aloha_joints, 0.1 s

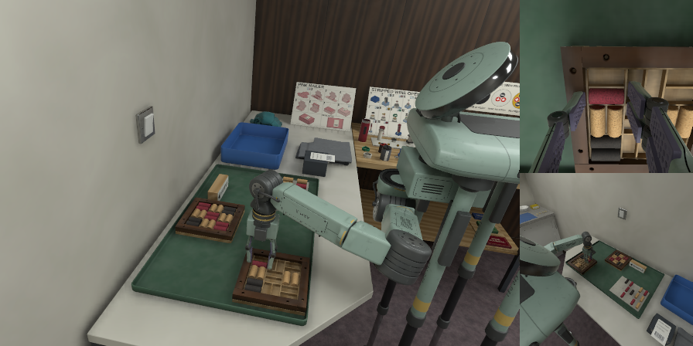R joints -87 102 78 111 74 97 63, 613 217 53, 0 0 -100, -100 0 0, 50. Torso joints 546. Base. Camera 515 989 741, 13 -88 -46, -98 -18 6
[-1.514, 1.777, 1.354, 1.946, 1.299, 1.691, 1.097, 0.42, 0.546, 0.000, 0.000, 0.000]

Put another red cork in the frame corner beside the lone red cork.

[-1.513, 1.785, 1.344, 1.940, 1.289, 1.699, 1.099, 0.42, 0.546, 0.000, 0.000, 0.000]
